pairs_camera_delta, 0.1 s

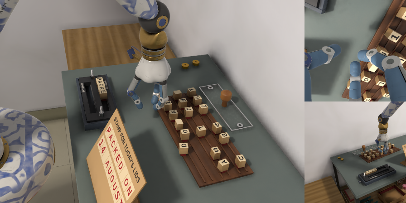R 1 4 1003, -1 80 60, 98 -10 15, 24, tips 0 -34 147, 12 7 147, -11 7 147. Base. Camera 1499, 3 -80 -61

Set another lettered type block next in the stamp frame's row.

position x=+41 y=+28 z=-34 rotation rx=+0.0 ry=+2.1 rz=+2.2 grip=-1 thumb thumb_x=+0 thumb_y=-1 thumb_z=+0 index index_x=+0 index_y=+0 index_z=+0 middle middle_x=-1 middle_y=+0 middle_z=+0 | base forward=+0 left=+0 turn_left=+0.0
